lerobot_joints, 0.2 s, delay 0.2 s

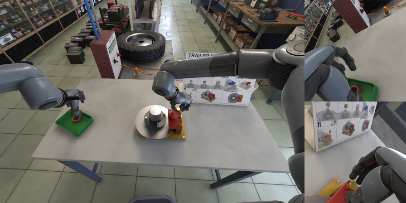R joints 91 47 -99 92 -105 94 -39, 523 -152 970, -1 1 -100, 21 -98 -2, 23, tips 17 27 123, 25 66 125, 6 67 125, -13 40 66. L joints 110 101 -122 124 -119 50 -109, 490 304 1037, 1 0 -100, -97 -26 -1, 29, tips 18 -16 108, 27 -78 109, 6 -44 75, -13 -40 66. Torso joints 728. Head -2 49. Camera 128 -3 1480, 66 -2 -75, -4 -100 0
{"right_j1.pos": 90.6, "right_j2.pos": 47.2, "right_j3.pos": -99.3, "right_j4.pos": 92.1, "right_j5.pos": -104.5, "right_j6.pos": 93.9, "right_j7.pos": -38.6, "right_grip.pos": 24, "right_thumb_x.pos": 16.9, "right_thumb_y.pos": 27.1, "right_thumb_z.pos": 123.4, "right_index_x.pos": 25.3, "right_index_y.pos": 66.4, "right_index_z.pos": 124.7, "right_middle_x.pos": 5.6, "right_middle_y.pos": 67.1, "right_middle_z.pos": 124.9, "right_ring_x.pos": -13.1, "right_ring_y.pos": 40.4, "right_ring_z.pos": 66.2, "left_j1.pos": 110.1, "left_j2.pos": 101.4, "left_j3.pos": -121.7, "left_j4.pos": 124.0, "left_j5.pos": -119.1, "left_j6.pos": 49.6, "left_j7.pos": -109.0, "left_grip.pos": 30, "left_thumb_x.pos": 17.7, "left_thumb_y.pos": -15.5, "left_thumb_z.pos": 107.6, "left_index_x.pos": 26.8, "left_index_y.pos": -77.9, "left_index_z.pos": 109.2, "left_middle_x.pos": 5.6, "left_middle_y.pos": -43.8, "left_middle_z.pos": 75.0, "left_ring_x.pos": -13.1, "left_ring_y.pos": -40.1, "left_ring_z.pos": 66.2, "t1.pos": 727.5, "pan.pos": -2.1, "tilt.pos": 48.8}

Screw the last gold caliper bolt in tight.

{"right_j1.pos": 94.6, "right_j2.pos": 59.3, "right_j3.pos": -105.0, "right_j4.pos": 110.2, "right_j5.pos": -121.4, "right_j6.pos": 71.8, "right_j7.pos": -66.4, "right_grip.pos": 24, "right_thumb_x.pos": 17.0, "right_thumb_y.pos": 27.2, "right_thumb_z.pos": 123.4, "right_index_x.pos": 25.4, "right_index_y.pos": 66.3, "right_index_z.pos": 124.7, "right_middle_x.pos": 5.6, "right_middle_y.pos": 66.8, "right_middle_z.pos": 124.9, "right_ring_x.pos": -13.4, "right_ring_y.pos": 40.9, "right_ring_z.pos": 65.9, "left_j1.pos": 110.0, "left_j2.pos": 101.2, "left_j3.pos": -121.7, "left_j4.pos": 123.9, "left_j5.pos": -119.3, "left_j6.pos": 49.5, "left_j7.pos": -108.7, "left_grip.pos": 30, "left_thumb_x.pos": 17.5, "left_thumb_y.pos": -14.9, "left_thumb_z.pos": 108.0, "left_index_x.pos": 27.0, "left_index_y.pos": -78.2, "left_index_z.pos": 109.2, "left_middle_x.pos": 5.6, "left_middle_y.pos": -43.8, "left_middle_z.pos": 75.1, "left_ring_x.pos": -13.3, "left_ring_y.pos": -40.1, "left_ring_z.pos": 66.3, "t1.pos": 728.4, "pan.pos": -2.1, "tilt.pos": 48.7}
